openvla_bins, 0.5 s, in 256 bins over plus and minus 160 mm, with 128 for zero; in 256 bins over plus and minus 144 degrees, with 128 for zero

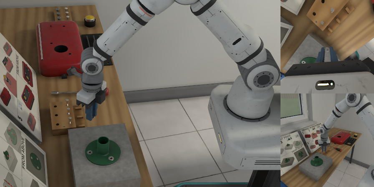R -168 73 1415, -9 78 62, 48 -52 71, 17. Base. Camera 1065, 7 -78 -63

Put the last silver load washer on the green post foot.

143 140 109 129 114 117 30 128 128 128
